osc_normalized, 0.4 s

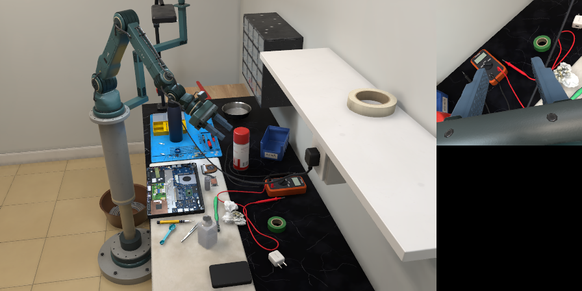R 633 -6 276, 83 18 -52, 17 -98 -7, 54. Camera 1359 -1024 994, -51 68 -53, 81 59 -1

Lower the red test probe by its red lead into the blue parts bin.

[0.426, -0.183, -0.351, -0.050, 0.181, -0.240, 0.25]
